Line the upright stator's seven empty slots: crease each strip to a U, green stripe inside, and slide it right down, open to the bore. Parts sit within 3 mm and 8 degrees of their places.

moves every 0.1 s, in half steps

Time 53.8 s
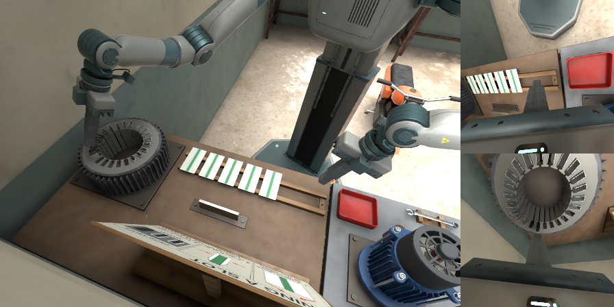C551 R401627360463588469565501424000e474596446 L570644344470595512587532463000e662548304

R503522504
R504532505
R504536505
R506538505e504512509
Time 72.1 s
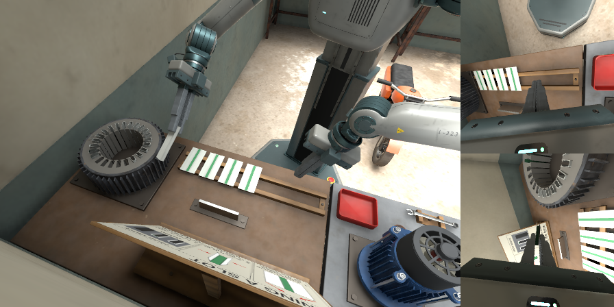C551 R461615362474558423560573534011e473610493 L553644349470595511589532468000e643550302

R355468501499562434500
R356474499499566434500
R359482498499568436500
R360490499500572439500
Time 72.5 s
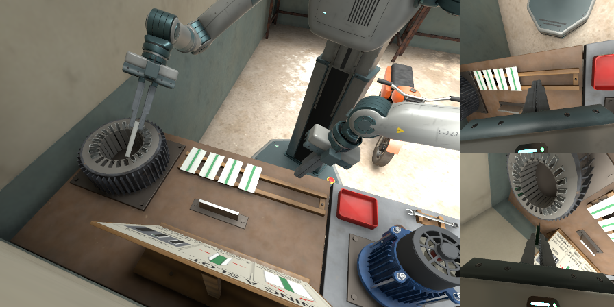C551 R436611362471569433591542504011e469605482 L553644349470595511589532468000e643550302

R367496500500574444500
R376504500499576445500
R395512502500572453500
R416520501498564461500
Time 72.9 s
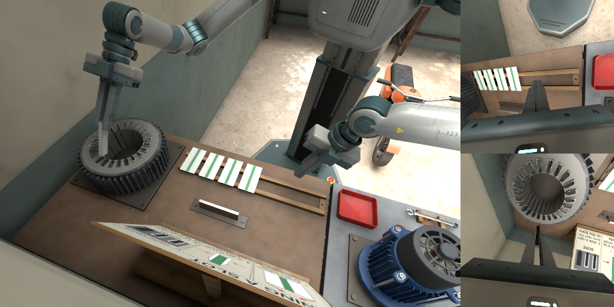C551 R415612361470578446593511464011e468600467 L553644349470595511589532468000e643550302

R443524502500554470500
R463524501500542479500
R481520501499526488500
R492516503
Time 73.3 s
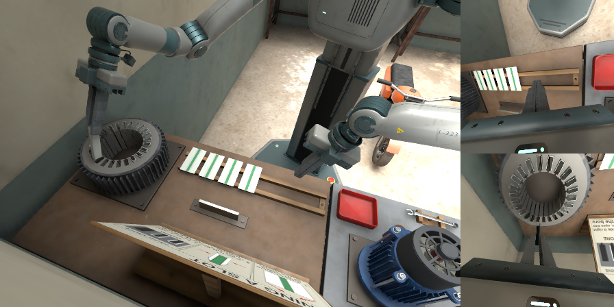C551 R408616361468582452583500444011e469597460 L553644349470595511589532468000e643550302

R498512504
R501508503
hold
R502500501
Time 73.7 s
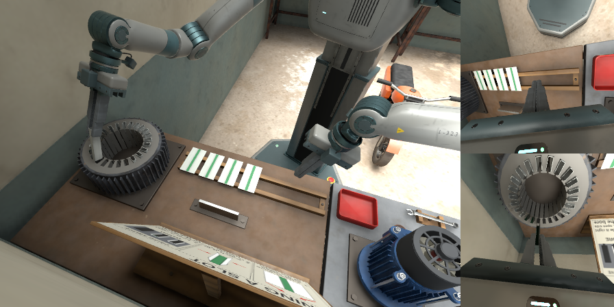C551 R408617361468582453583500444011e469598460 L553644349470595511589532468000e643550302

hold
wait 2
R501506503502500501500
R501512503
R502514501503502499500
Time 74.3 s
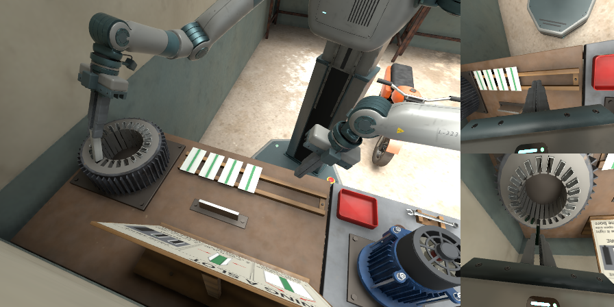C551 R408619361468582453583500444011e469599460 L553644349470595511589532468000e643550302

R500512500504502497500
R499510497510500494500
R497508494515500490500
R491510486522500484500
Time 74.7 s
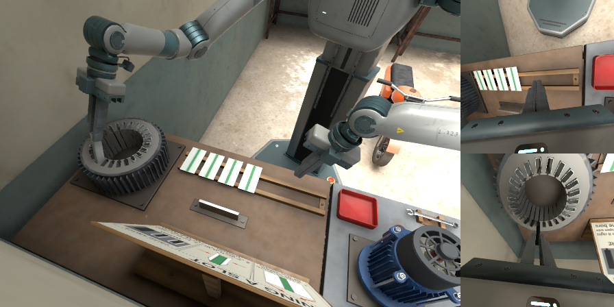C551 R408621360471586458582500443011e469596457 L553644349470595511589532468000e643550302

R488512480528500481500
R486520479531500480500
R488530480528500481500
R493542487521500486500
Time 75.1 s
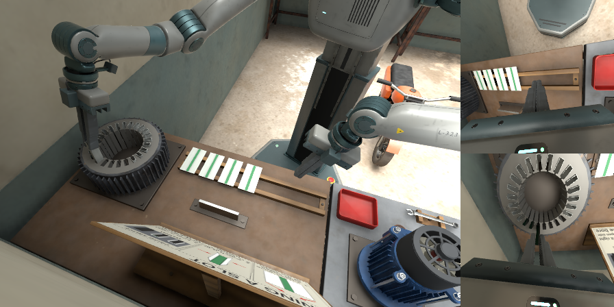C551 R405626356482595474582500443011e468583442 L553644349470595511589532468000e643550302

R497550494513500493500
R498552499
R499546502499500502500
R501534503496500503500
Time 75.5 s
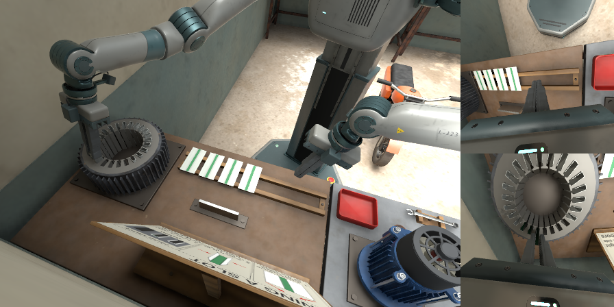C551 R404634355483596477582501443011e469579437 L553644349470595511589532468000e643550302

R503522504494500503500
R501510503
hold
hold
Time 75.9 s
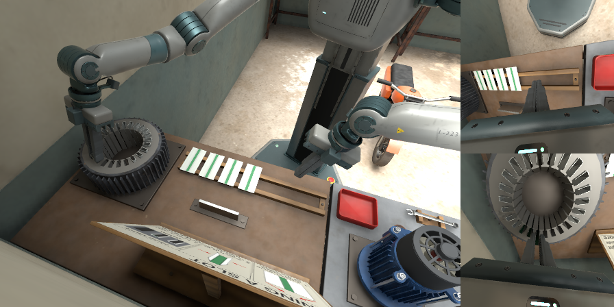C551 R404637356482595475582500443011e470582439 L553644349470595511589532468000e643550302

hold
R502498501500500500506
hold
R504496502
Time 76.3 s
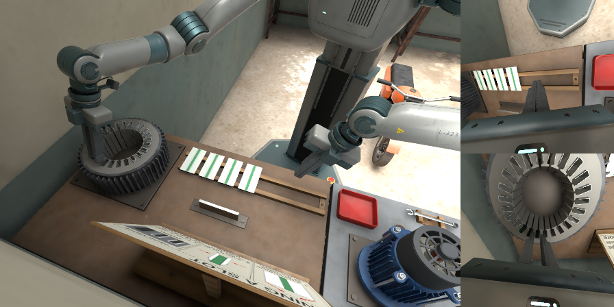C551 R404637355482595475582500443017e470582438 L553644349470595511589532468000e643550302

R503492504
R503490504
hold
hold
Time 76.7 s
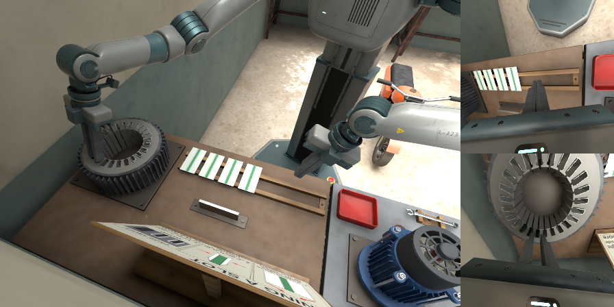C551 R404636355482595475582500443017e470582439 L553644349470595511589532468000e643550302

R501496503
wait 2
R504494505500500500483
R507492508
R510494512
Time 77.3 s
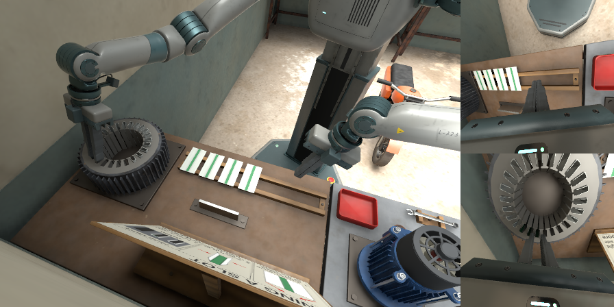C551 R405635356482595475582501443017e470582439 L553644349470595511589532468000e643550302

R509500514
R508510511
R505518507
R502516501
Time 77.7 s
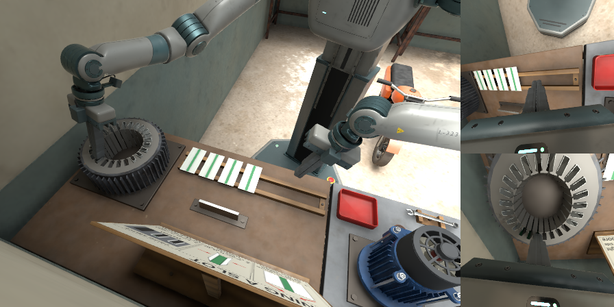C551 R405637357482595475582501443000e470585441 L553644349470595511589532468000e643550302

R499508497
hold
hold
hold
hold
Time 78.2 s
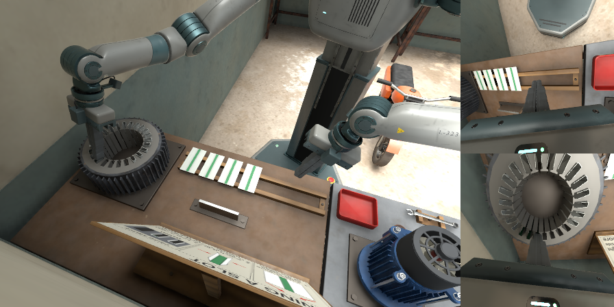C551 R405637357482595475582501443000e470584440 L553644349470595511589532468000e643550302

R502494501
R502486501
R506470501499490502500
R514456503499478506500
R534448509500462513500
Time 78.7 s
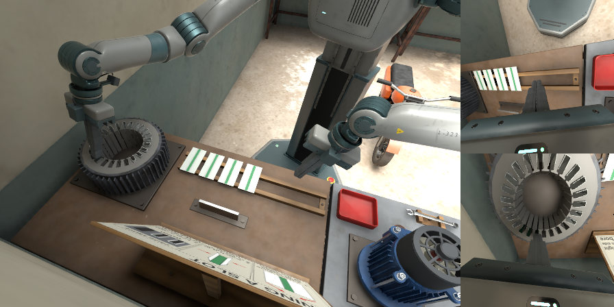C551 R406634356482595474585501447000e469584441 L553644349470595511589532468000e643550302

R553452512500446518500
R579460517499430524500
R600470521499418529500
R618482526497410532500
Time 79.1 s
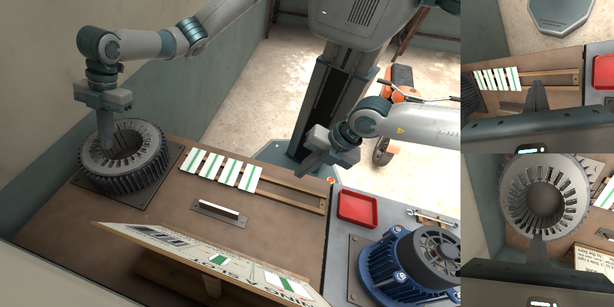C551 R417627358480592467597514481000e468592452 L553644349470595511589532468000e643550302

R626492530497408537500
R630500532497406541500
R634508534496408543510
R635512535495410545500
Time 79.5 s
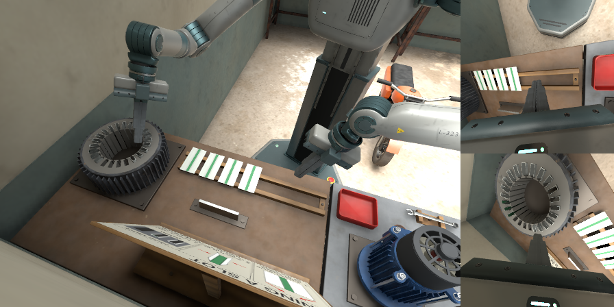C551 R438626364480587455587537532009e468602471 L553644349470595511589532468000e643550302

R635518535494412546509
R635522535494414551500
R635526535492416554508
R635528535492418559500
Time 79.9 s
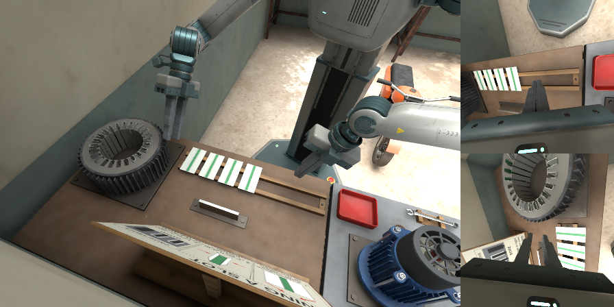C551 R461630369481579442547559565026e470606488 L553644349470595511589532468000e643550302

R636530533491422561508
R634534532492424563500
R634538529492428566509 L497498501500500500507
R633542527492432571500 L485500503499500497500
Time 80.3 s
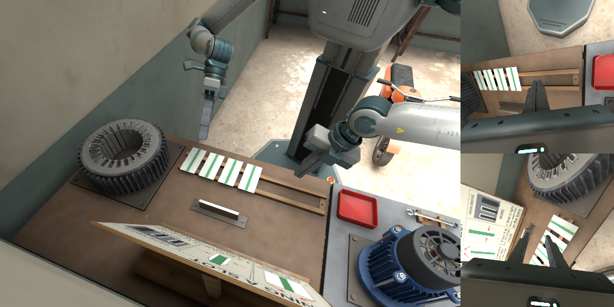C551 R481635374482570431498570572043e473609501 L553644349470595511589532468001e643550302

R633544522493436573510 L465500506498500495508
R630548519493440578500 L435504511497500489500
R626552514494446580507 L410506516494500486512
R621558507496452581500 L398512519492500480500e341498523
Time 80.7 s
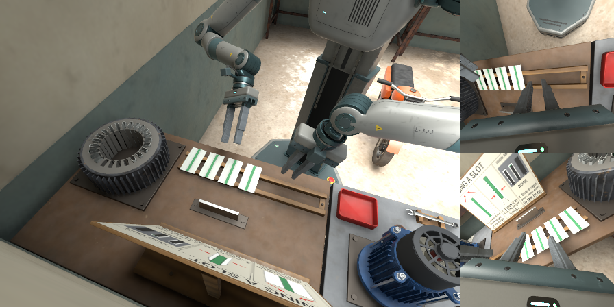C551 R505644378480558421438555556060e480615506 L544645350475596510590527467024e629551303

R612558498498458582500 L399518521491500477508e336496534
R594556488500466577500 L412528517490500477500
R576552481502474569500 L429534515490500477500
R551546477504482556500 L452538509490500477500
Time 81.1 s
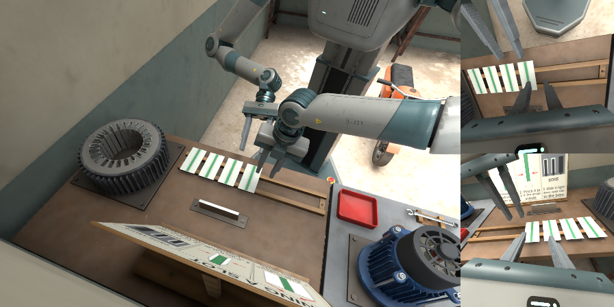C551 R522654377474547415410519539060e491625503 L528649353488599505593513466032e604551309

R531538476505488543500 L470538505492500480500
R511526479502494526500 L487532502492500485500
R502516483 L496524503494500490500
R498506487 L502514501497500494500
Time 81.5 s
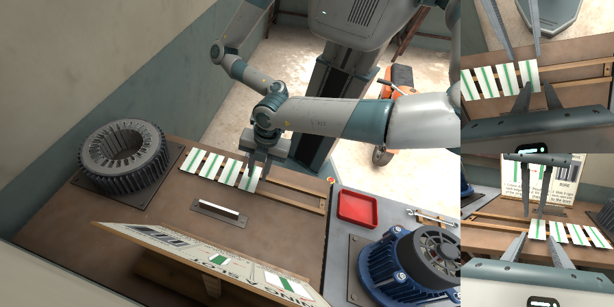C551 R526660373469542415406500534060e496629498 L524655354499600501594501466032e592554314

R499502493
R498500495
hold
hold
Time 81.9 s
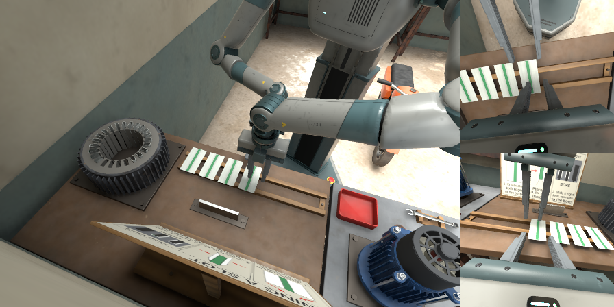C551 R525660372469542415406500534060e495629497 L524656354501600500594500466032e591554315

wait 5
L503498499
hold
hold
hold
R498508495 L509514523497500496500
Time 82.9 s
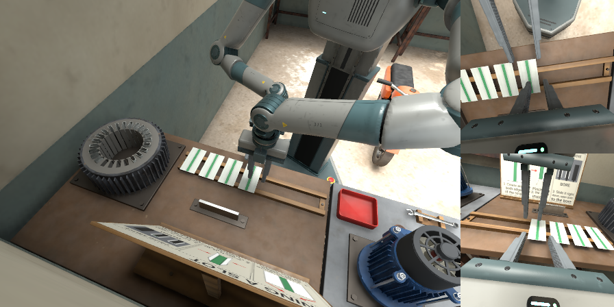C551 R525660372470542415406501534060e495629497 L524656353500600500594500466032e592554315

R494516486501500503500 L517530541496500491500
R491520477 L516540542
R491516475 L510534523e477522517
R492510480 L505526507
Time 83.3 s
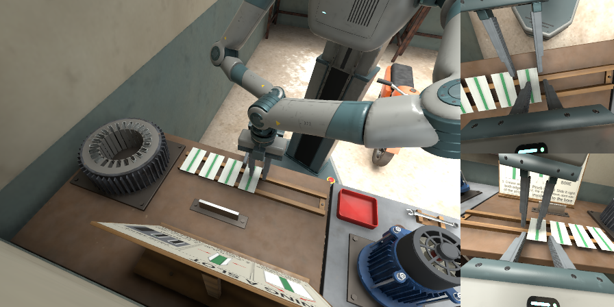C551 R524663368469542415406499534060e496629495 L526662359505600498594495466032e587558318

R497506485 L504518500
L504510500
hold
hold
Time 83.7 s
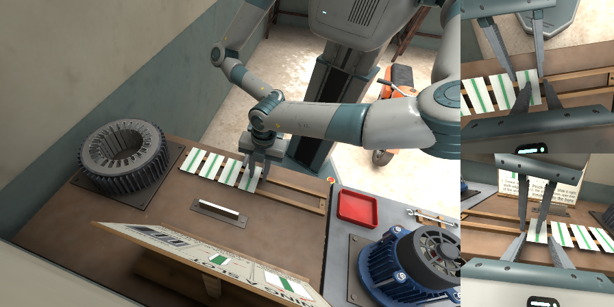C551 R523664367469542415406499534060e496629493 L527663359504600499594496466032e587559318

R500498500500500500495
hold
R501498498500500500495
hold
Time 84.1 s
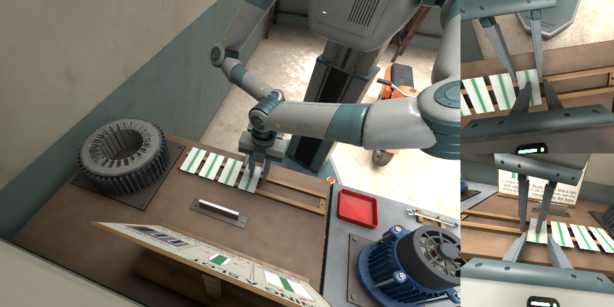C551 R523664366469542415406500534054e496629493 L527663359504600499594496466032e588559318

hold
R500496500
R500492500500500500495
R500486500
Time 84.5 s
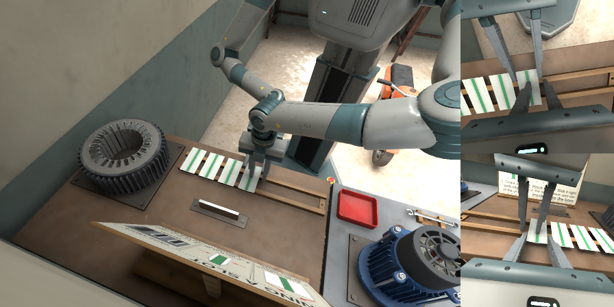C551 R523663366469542415406500534053e496629493 L527663359504600499594496466032e588559318

R500484500
R500482500
R500484500500500500495
R500486500
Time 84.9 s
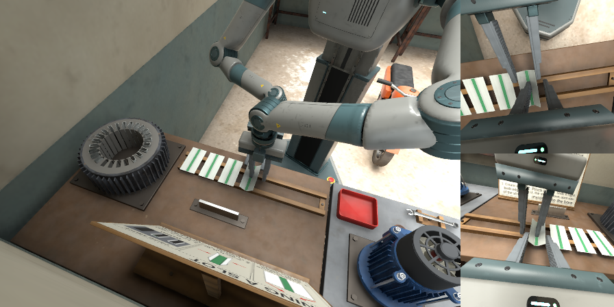C551 R523661366469542415406500534045e495628493 L527663359504600499594496466032e588559318

R503492499500500500495
hold
R504498500500500500497
hold
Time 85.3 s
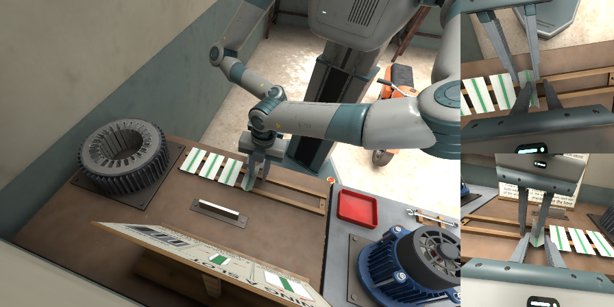C551 R523660366469542415406500534038e495628492 L526663359504600499594496466032e588559318

hold
hold
hold
L502498501500500500500
hold
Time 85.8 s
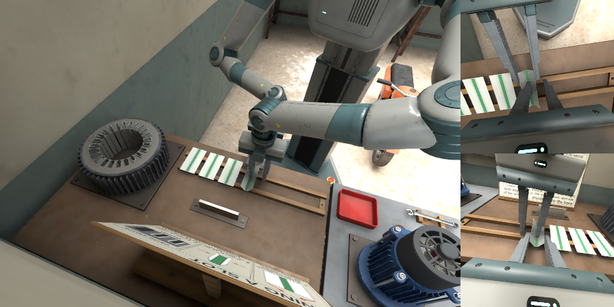C551 R523660366469542415406500534038e495628493 L526663359503600499594496466032e588559318

hold
hold
hold
R502506501500500500504 L504502500499500497500
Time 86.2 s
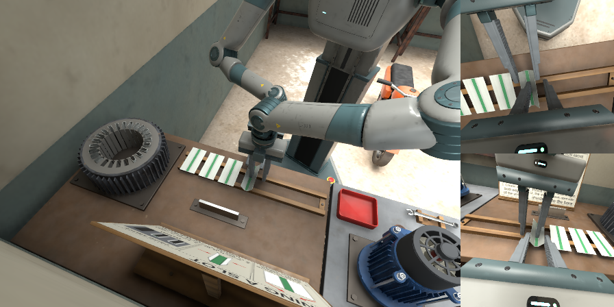C551 R523660366469542415406500534038e495628493 L526663359504600499594496466032e588559318

R500512500 L504506500
R500518500 L504506500499500497500
R502520501 L504502500
R500516500 L503492499
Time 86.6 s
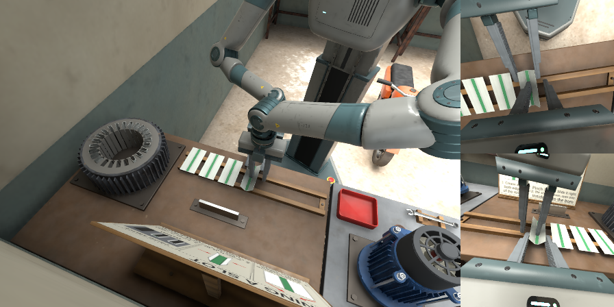C551 R523663366469542415406500534043e495629493 L527663359504600498594495466032e587559318

L502478501
L502462501
R502498501500500500492 L498452504500500500492
L487458507502500505500
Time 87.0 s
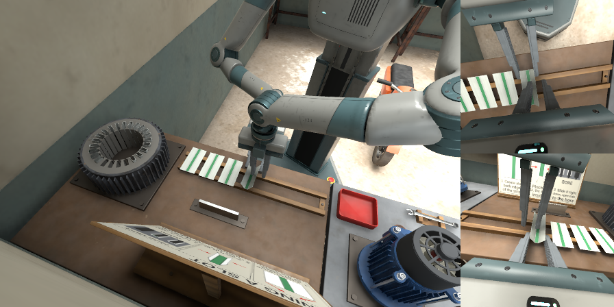C551 R523664366469543415406500534034e496629493 L526658359505600498594495466024e588556317

R502498501500500500492 L475468509504500509492
R502496501500500500492 L470482509
R500494500500500500492 L475492509502500505493
R502494501500500500492 L485498508
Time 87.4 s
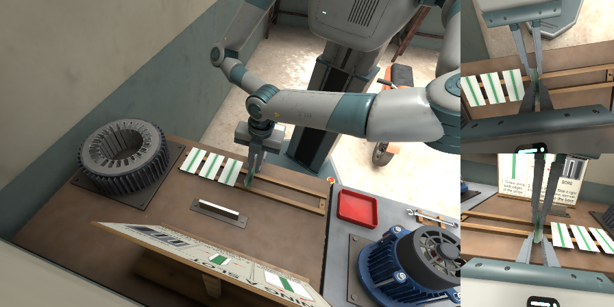C551 R523663366469543415406500534018e496629493 L522655360501600500594499466010e587554317

L493500505499500502496
R502498501500500500497
R502498501500500500494 L502498501500500500497
L502498501
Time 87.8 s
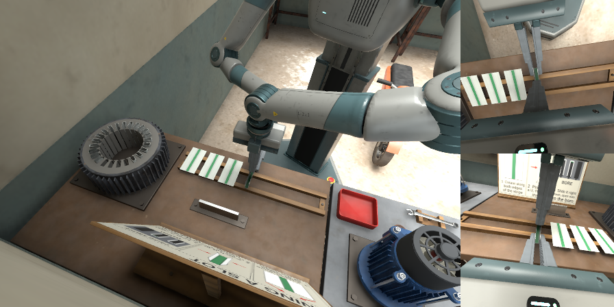C551 R523663366469543415406500534012e496629493 L521655361500600500594500466000e586555318

hold
L502506501e496502503
R502496501 L502516501e495508504
L502520501e495510504
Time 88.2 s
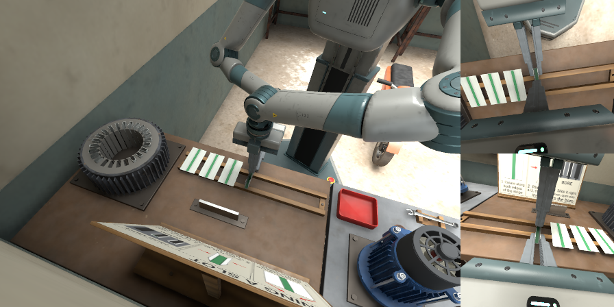C551 R523663366469543415406500534012e496629493 L521656361500600500594500466000e586555318

R502496501 L502518501
L502512501
hold
hold
hold
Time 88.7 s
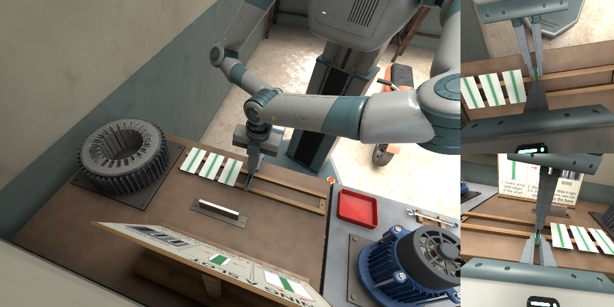C551 R523663366469543415406500534012e495629493 L521658361500600500594500466000e586556318

hold
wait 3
R503500499500500500495
hold
hold
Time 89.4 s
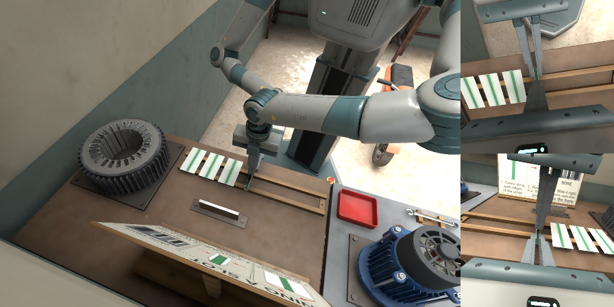C551 R523663366469543415406500534010e495629493 L521658361500600500594500466000e586556318

hold
R503498499500500500496
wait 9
R502500501499500502510
R502500501499500502504
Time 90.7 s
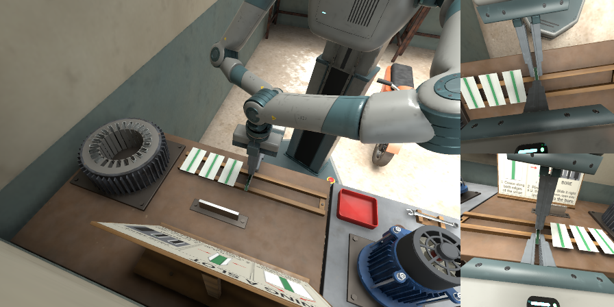C551 R523663366469543415406500534014e496629493 L521658361500600500594500466000e586556318

hold
R500498500
hold
R500498500500500500497
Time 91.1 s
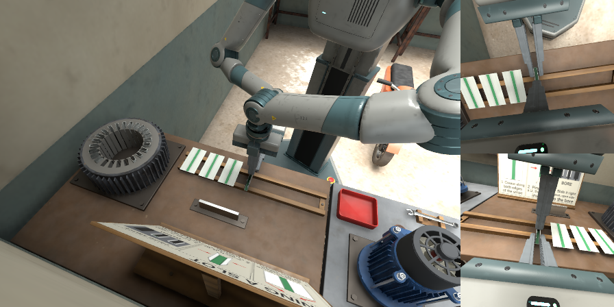C551 R523663366469542415406500534011e496629493 L521658361500600500594500466000e586556318

hold
R502498501
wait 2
L504490500501500503500
R502496501 L508476497503500508500
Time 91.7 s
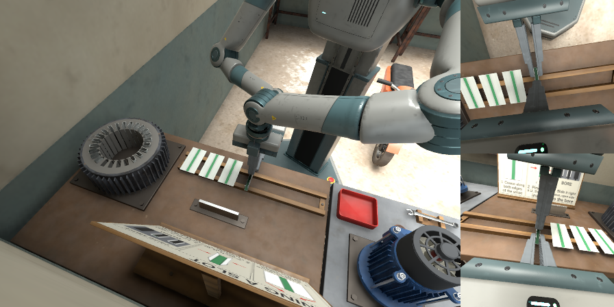C551 R523663366469542415406500534011e496629493 L521658361500600500594500466000e586556318

R502488501 L520458492507500517500
R502480501 L536444487510500528500
R503472504 L556442480512500533500
R504470505 L569444475514500537500
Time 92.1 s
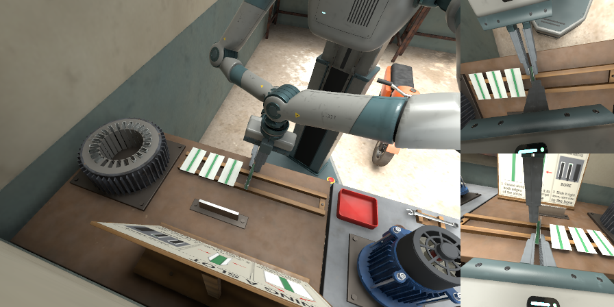C551 R523660366469542415406500534011e495629493 L526650359487599504593514466000e600553311

R504470505 L571456476513500532500e652490451
R503476504 L562468481511500526500
L539482491507500517500
L518492496
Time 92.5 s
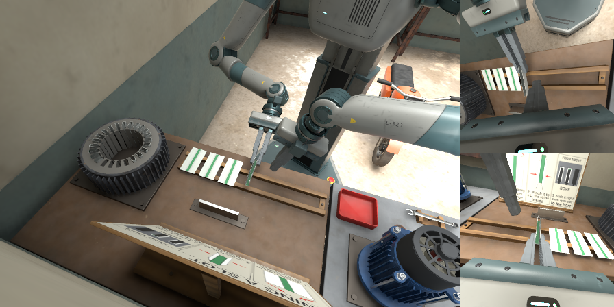C551 R524656367469542415406500534011e494628492 L536644355470595511589532468000e623552304

hold
hold
hold
L501498503
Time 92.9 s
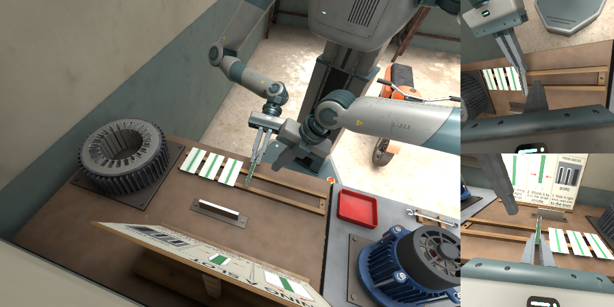C551 R523656367469542415406500534011e494628492 L537644355469595511589533468000e625552304

hold
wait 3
R489480503496500487500 L501500503
R478460504493502471500
R459438505488504453500
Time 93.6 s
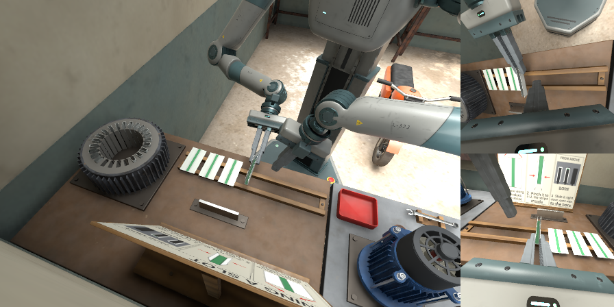C551 R522654367471543414406506534011e492627494 L537644355469595511589533468000e625552304

R445428505486508441500
R428418503483516428500
R417412499485522417500
R407408496486530414500
